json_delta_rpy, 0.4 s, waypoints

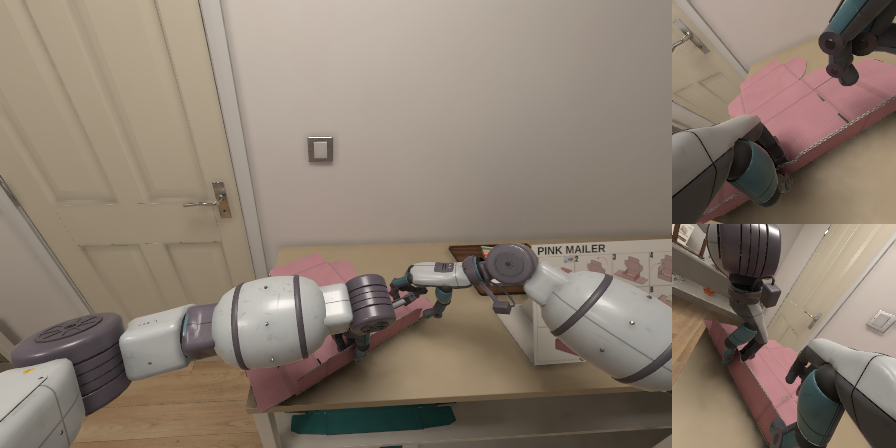R 656 -265 923, 14 22 -97, 53 81 26, 39, tips 22 17 145, 22 99 146, 8 54 93. L 597 -109 841, -22 -10 -97, -88 -40 24, 0, tips 23 -50 150, 29 -70 153, 6 -71 153. Base. Camera 210 -12 1454, 85 -11 -52, -13 -99 0

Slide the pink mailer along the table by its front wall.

{"right": {"position": {"x": 0.3, "y": -0.9, "z": -0.7}, "thumb": {"thumb_x": 0.1, "thumb_y": 0.2, "thumb_z": 0.1}, "index": {"index_x": 0.0, "index_y": 0.2, "index_z": 0.0}, "middle": {"middle_x": 0.5, "middle_y": 0.1, "middle_z": -0.5}}, "left": {"position": {"x": -2.2, "y": -1.7, "z": -2.0}, "rotation": {"roll": 1.1, "pitch": -3.1, "yaw": -0.1}, "thumb": {"thumb_x": 1.1, "thumb_y": -22.9, "thumb_z": -8.6}, "index": {"index_x": -0.3, "index_y": 18.7, "index_z": -7.5}, "middle": {"middle_x": 0.2, "middle_y": 9.1, "middle_z": -2.6}}, "base": {"forward": 0.0, "left": 0.3, "turn_left": 0.0}}
